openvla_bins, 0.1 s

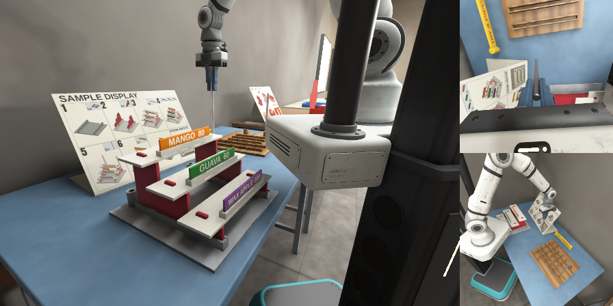R -68 -249 790, -1 94 33, 88 16 -45, 11. Base. Camera 1100, 1 -95 -32

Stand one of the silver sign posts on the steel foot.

120 134 110 129 130 128 0 128 128 128
